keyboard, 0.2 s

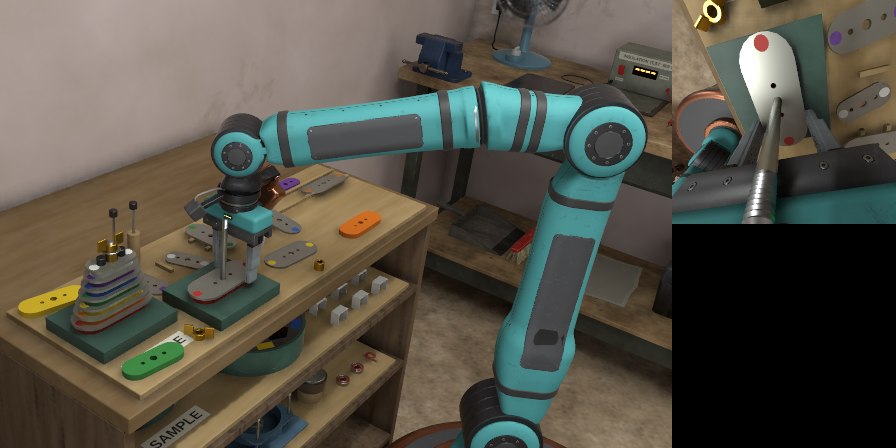R -97 713 1161, 0 100 0, -82 0 57, 58. Camera 772, 5 47 88, 99 -10 0

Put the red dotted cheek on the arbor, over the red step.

> f1 z15
